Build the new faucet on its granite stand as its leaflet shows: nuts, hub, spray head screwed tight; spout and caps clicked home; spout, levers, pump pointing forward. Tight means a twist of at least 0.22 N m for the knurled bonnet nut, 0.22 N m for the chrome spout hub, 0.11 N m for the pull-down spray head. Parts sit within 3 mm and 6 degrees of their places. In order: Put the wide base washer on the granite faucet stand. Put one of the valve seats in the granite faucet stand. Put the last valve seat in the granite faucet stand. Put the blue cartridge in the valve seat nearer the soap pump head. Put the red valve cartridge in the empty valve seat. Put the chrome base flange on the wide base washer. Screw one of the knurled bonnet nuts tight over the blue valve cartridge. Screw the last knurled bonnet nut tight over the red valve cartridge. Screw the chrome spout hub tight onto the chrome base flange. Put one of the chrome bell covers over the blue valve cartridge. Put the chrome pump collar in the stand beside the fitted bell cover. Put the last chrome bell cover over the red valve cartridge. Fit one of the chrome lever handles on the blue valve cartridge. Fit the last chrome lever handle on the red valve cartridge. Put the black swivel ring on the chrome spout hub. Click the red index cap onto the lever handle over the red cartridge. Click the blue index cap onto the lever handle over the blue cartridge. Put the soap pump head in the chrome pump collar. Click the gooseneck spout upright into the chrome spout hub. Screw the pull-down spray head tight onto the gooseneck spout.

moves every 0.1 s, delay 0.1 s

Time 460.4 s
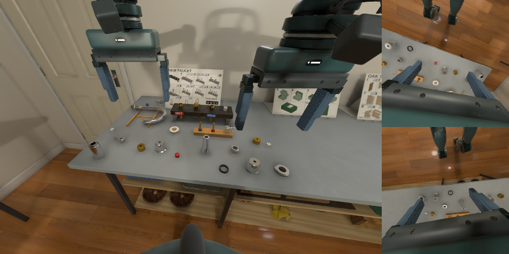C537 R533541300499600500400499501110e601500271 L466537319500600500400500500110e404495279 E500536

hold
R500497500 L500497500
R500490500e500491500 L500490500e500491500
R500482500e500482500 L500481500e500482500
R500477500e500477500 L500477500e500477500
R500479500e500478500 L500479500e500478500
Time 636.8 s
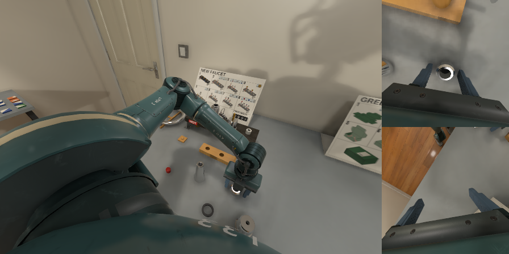C541 R620541237500600501470499595110e604510167 L538636307500600500585500447062e482552346 E547540

hold
hold
L500500500500500500492
hold
L500500500500500500492
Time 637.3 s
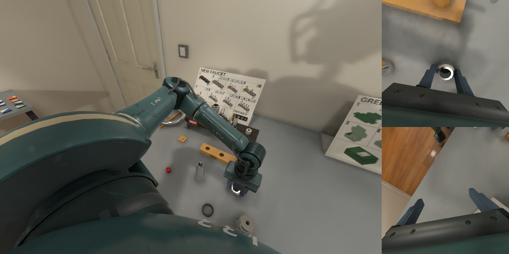C541 R620541237500600501470499595110e604510167 L538636307500600499585500447046e481552347 E547540

hold
L500500500500500500492
hold
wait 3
L502488503500494500500
L504475508500487500500
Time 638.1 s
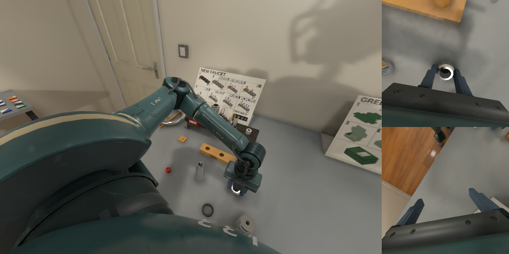C541 R620541237500600501470499595110e604510167 L538636307500600499585500447041e481552347 E547540

L508467518500480500500
L511468528500475500500
L516470536500472500500
L517474538500472500500
L517477539500472500500
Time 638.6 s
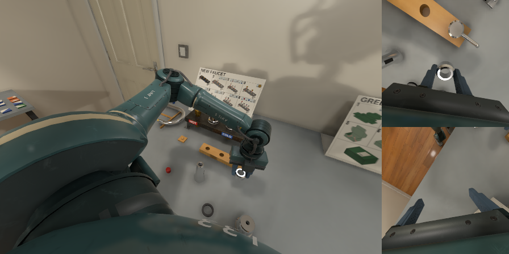C541 R620541237500600501470499595110e604510167 L543621318500600499598500481041e477545348 E547540

L518478541500472500500e503489499
L518480541500472500500
L519480541501472500500
L518481541501472500500
L518482541500472500500
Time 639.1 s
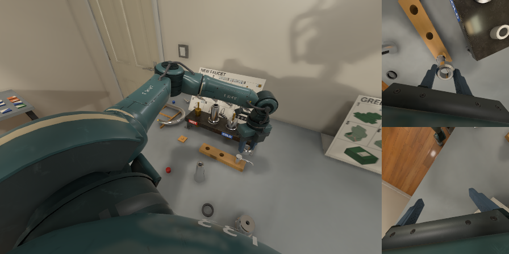C541 R620541237500600501470499595110e604510167 L552610340500600499595500532041e479541347 E547540

L519484543500472500500
L519486543500472500500
L518490540501474500500
L516495536501477500500
L511503524501484500500
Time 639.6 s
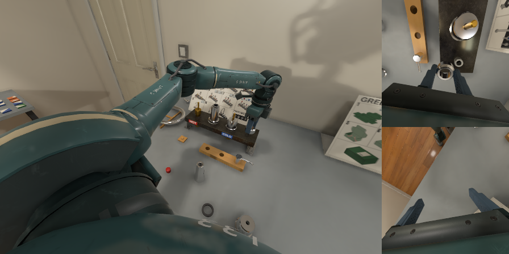C541 R620541237500600501470499595110e604510167 L562602362500600499567501574041e490539344 E547540

L505509512501490499500
L501510505501495499500
L500507502
hold
L501501499
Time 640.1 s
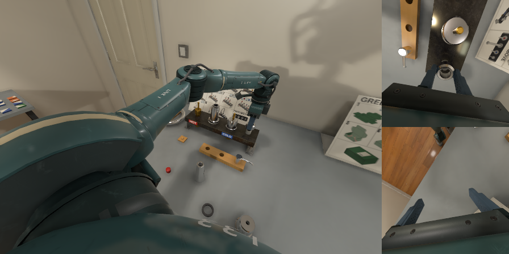C541 R620541237500600501470499595110e604510167 L565605369501600500553500585041e495542342 E547540

hold
hold
hold
L499506500500500501500
L499512499
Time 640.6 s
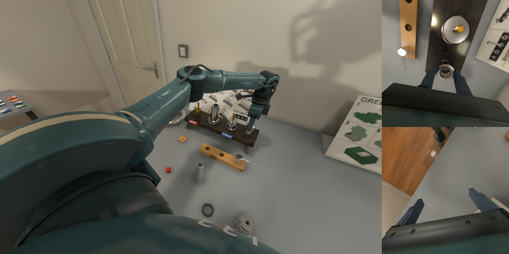C541 R620541237500600501470499595110e604510167 L565605369501600500553500585041e495542342 E547540

L499516499
L500515500
L500513500
L500510500
L500506500
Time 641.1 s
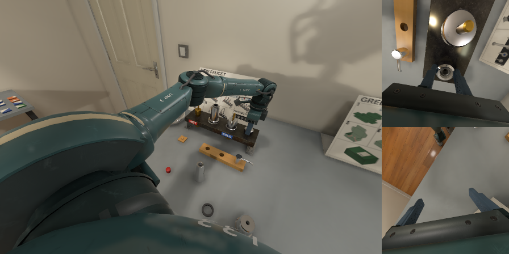C541 R620541237500600501470499595110e604510167 L565613368500600500553500585041e496545341 E547540

L500502500
hold
hold
L500501500500500500517
hold
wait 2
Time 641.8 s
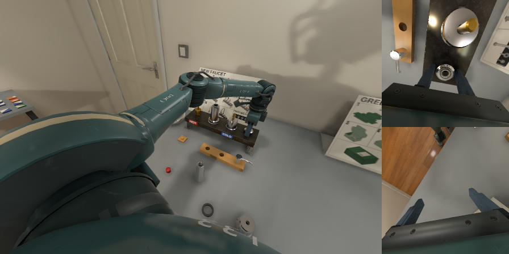C541 R620541237500600501470499595110e604510167 L565614368500600500553500585054e496546341 E547540

L500494499500501500500
L500482499500502500500
L497477490500506500500
L492482474500513500500
L488491461500519500510
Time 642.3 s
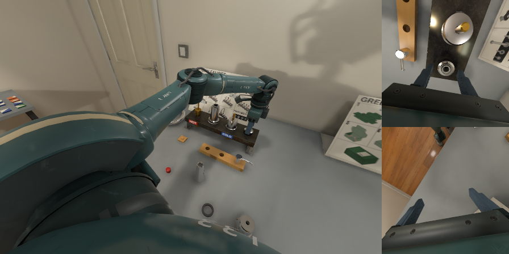C541 R620541237500600501470499595110e604510167 L564608367500600500557500582058e494543342 E547540

L486497455500522500500
L485501451499524501500e482492506
L485504451499523501500
L485505451500523501500
L485506451500523500500
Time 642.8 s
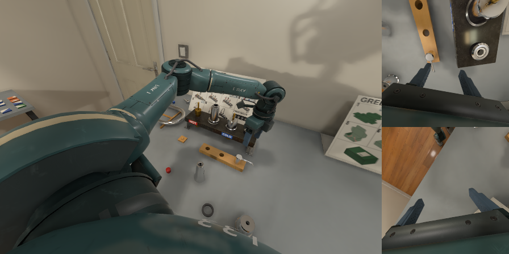C541 R620541237500600501470499595110e604510167 L558606343500600500584500554068e484539346 E547540

L485505450499524500500
L485505451499524501500
L486506451499523501500
L486507451500523500500
L485506450500524500500
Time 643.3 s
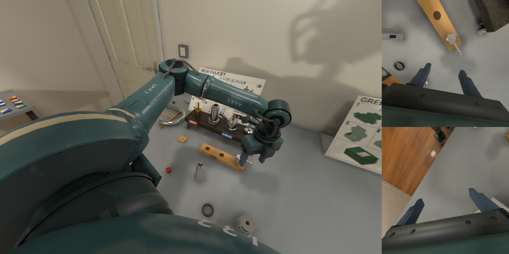C541 R620541237500600501470499595110e604510167 L550609318500600500599500515068e483539346 E547540

L485506451500524500500e516499494
L485508451499524501500
L486509453499523500500
L486512454500522500500
L488515458500521500500
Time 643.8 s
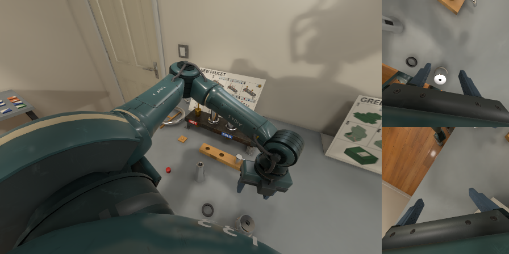C541 R620541237500600501470499595110e604510167 L542613292500600500596500472068e491540343 E547540

L490517467500517501500
L494516481499512500500
L497513492499507500500
L500509498
L501506500
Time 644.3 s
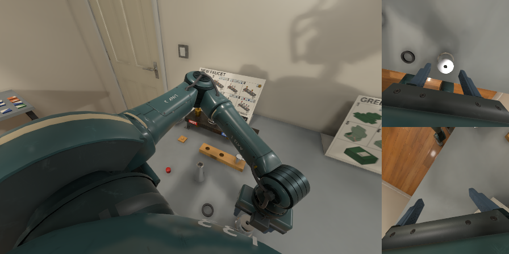C541 R620541237500600501470499595110e604510167 L538620278500600500585500447068e500545339 E547540

hold
hold
hold
hold
hold
L500508500
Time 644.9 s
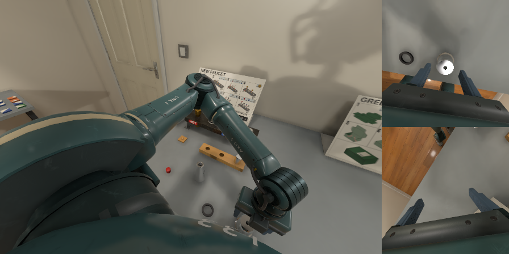C541 R620541237500600501470499595110e604510167 L538622278500600500585500447068e500546339 E547540

L500517500
L499521500
L500518500e502506499
L500513500e502503499
L500509500e501504499
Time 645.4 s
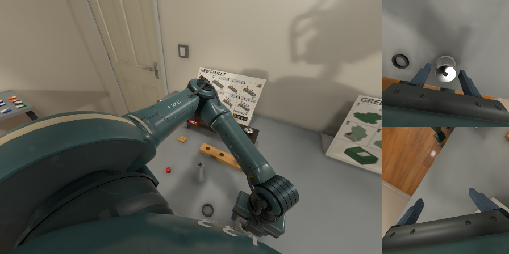C541 R620541237500600501470499595110e604510167 L538630278500600500585500447068e501550338 E547540

L500505500
hold
L500500500
L500500500500500499492
hold
L500500500500500500500
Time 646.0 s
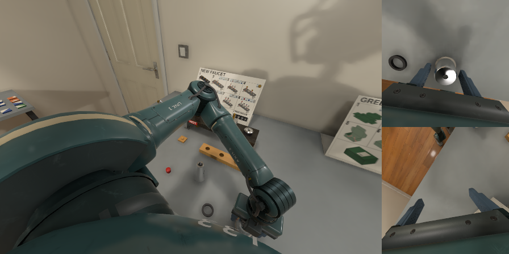C541 R620542237500600501470499595110e604510167 L538632278500600500585500447068e501551338 E547540

L500500500500500500492
hold
L500500500500500500492
hold
L500500500500500500492
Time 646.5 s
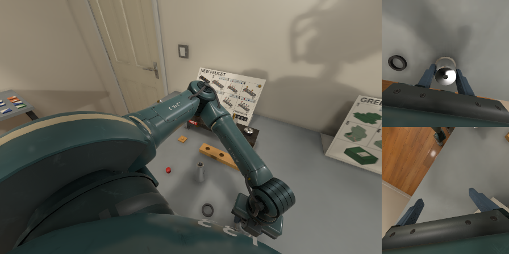C541 R620542237500600501470499595110e604510167 L538632278500600500585499447047e501552338 E547540

hold
hold
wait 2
L498488507500496500500
L496477516500492500500
L493472529500488500500
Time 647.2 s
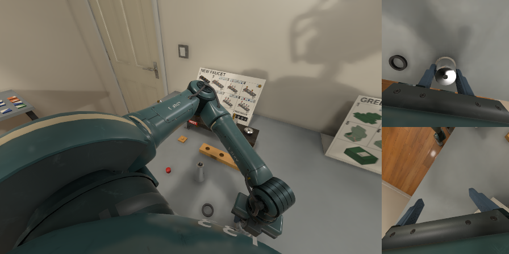C541 R620542237500600501470499595110e604510167 L538630279500600500586500449047e500550339 E547540

L490474540500485501500
L488476547500483501500
L487478548500483500500
L487479548500483500500e454485510
L487480549501483500500
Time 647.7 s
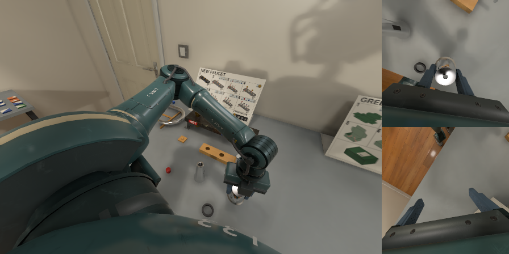C541 R620541237500600501470499595110e604510167 L533617299500600499596499473047e479542347 E547540

L487481549501483500500
L487481550500483500500
L488482550500483501500
L488482550500483501500
L488482548501484500500
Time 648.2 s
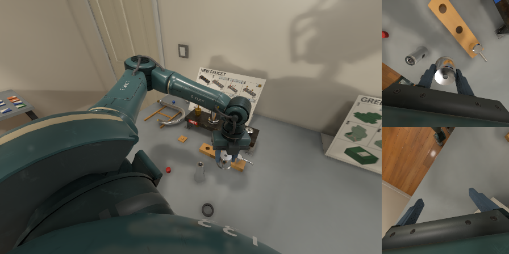C541 R620541237500600501470499595110e604510167 L526607325500600500600500504047e456537349 E547540

L487481549501483500500e477493496
L487481550500483500500
L488481549500483500500
L488481549501483500500
L487481550501483500500
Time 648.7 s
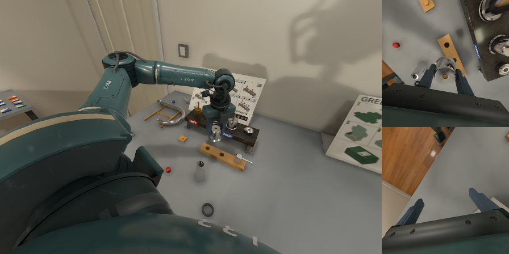C541 R620541237500600501470499595110e604510167 L519597351500600500594500534047e444535348 E547540

L487482549500484500500
L488482549500484501500
L488481550501483501500
L488481549501483500500e508493501
L487483549501483500500e511492501
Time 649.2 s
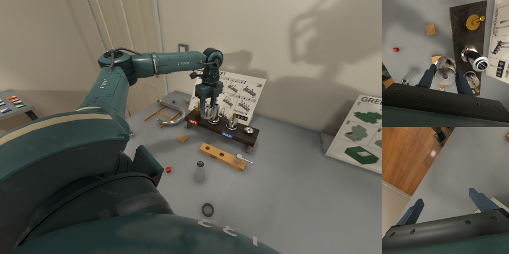C541 R620541237500600501470499595110e604510167 L512587377500600500579500561047e444534347 E547540

L487485550501483500500e519492503
L488490548501484500500
L490495543501486500500
L493503530501490501500
L497509516501494501500
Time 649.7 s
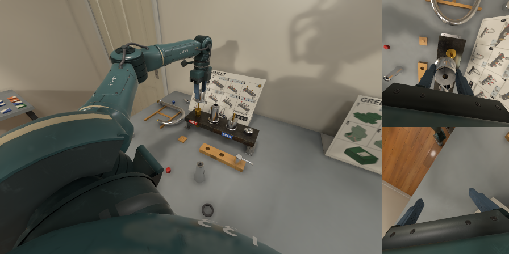C541 R620541237500600501470499595110e604510167 L505581402500600500558500581047e453532348 E547540

L500510506501497500500
L500507502
L500504500
hold
hold
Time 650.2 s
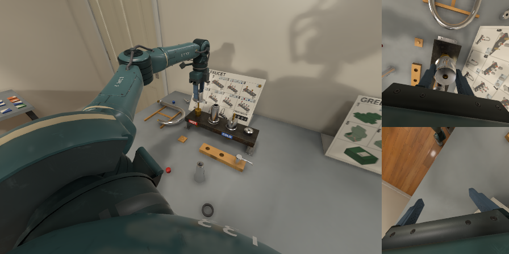C541 R620541237500600501470499595110e604510167 L504585406500600501553499585047e456533349 E547540

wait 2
L501506500
L501514500
L500521500
L500524500
L500528499
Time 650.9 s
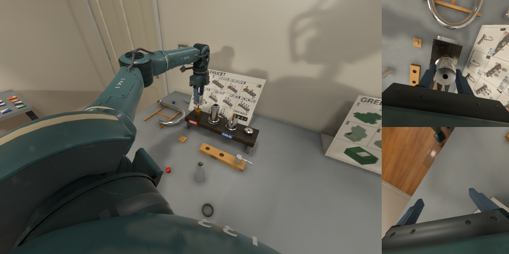C541 R620541237500600501470499595110e604510167 L504590406500600501553500585047e455535349 E547540

L500530500
L500531500
L500529500
L500523500
L500516500
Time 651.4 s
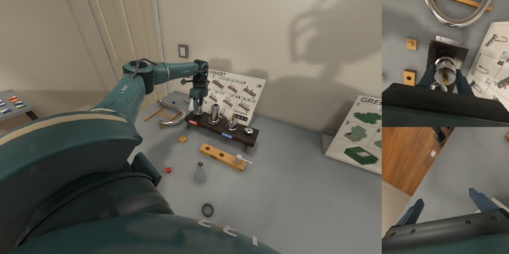C541 R620541237500600501470499595110e604510167 L504606406500600501553500585047e455541350 E547540

hold
L500502500
hold
hold
L500501500500500501517
hold
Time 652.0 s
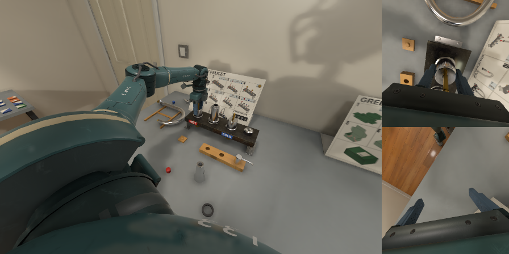C541 R620541237500600501470499595110e604510167 L504610406500600501553500585047e456543350 E547540

hold
hold
hold
hold
L500492500
L500479500
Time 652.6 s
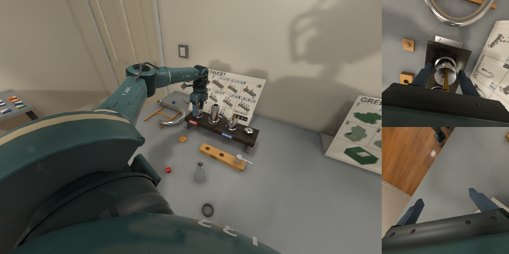C541 R620541237500600501470499595110e604510167 L504610406499600501553500585064e456543350 E547540

L495470502500503499500
L485470506500509500500
L472477511500514500492
L462485516500518500500
L457493516499519500492
